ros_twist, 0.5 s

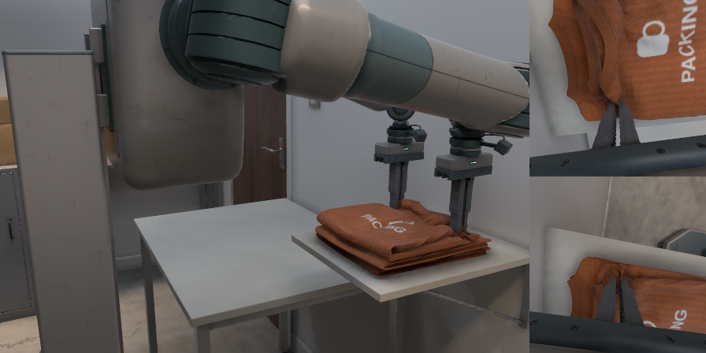R 704 30 1054, 0 1 -100, -100 -3 0, 8. L 699 236 1053, 0 0 -100, -100 -3 0, 7. Base. Camera -117 -715 1411, 40 89 -23, 91 -41 -1

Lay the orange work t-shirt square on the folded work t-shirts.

right_twist: {linear: {x: 0.007, y: 0.000, z: 0.000}, angular: {x: -0.01, y: 0.00, z: 0.00}}
right_gripper: {position: 0.004}
left_twist: {linear: {x: 0.007, y: 0.001, z: 0.001}, angular: {x: 0.00, y: 0.00, z: 0.00}}
left_gripper: {position: 0.006}
cmd_vel: {linear: {x: 0.000, y: 0.000}, angular: {z: 0.000}}
